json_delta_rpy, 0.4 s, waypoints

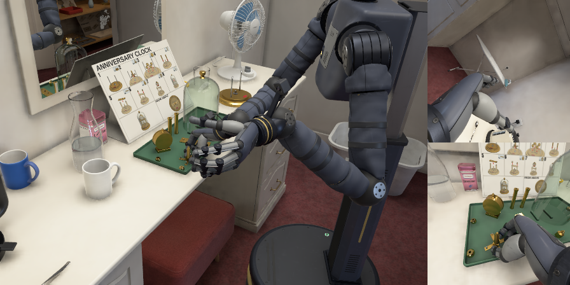R 524 75 20, 42 32 -85, 61 -79 0, 8, tips 15 30 124, 15 63 125, 6 44 74, -10 40 66, -21 39 59. L 447 562 379, 97 20 12, 19 -98 10, 96, tips 15 12 123, 21 -106 124, 4 -106 125, -13 -107 122, -28 -104 102. Camera 373 1229 762, 5 -86 -51, -99 -9 5

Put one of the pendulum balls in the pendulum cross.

{"right": {"position": {"x": 0.0, "y": -0.1, "z": -0.1}, "grip": 0.00, "thumb": {"thumb_x": 0.2, "thumb_y": 5.3, "thumb_z": -0.7}, "index": {"index_x": 0.8, "index_y": -7.1, "index_z": -0.5}, "middle": {"middle_x": -0.1, "middle_y": 0.0, "middle_z": -0.7}, "ring": {"ring_x": 0.0, "ring_y": 0.1, "ring_z": -0.3}, "little": {"little_x": 0.4, "little_y": 0.1, "little_z": -0.3}}, "left": {"position": {"x": 0.0, "y": -0.2, "z": -0.2}}}
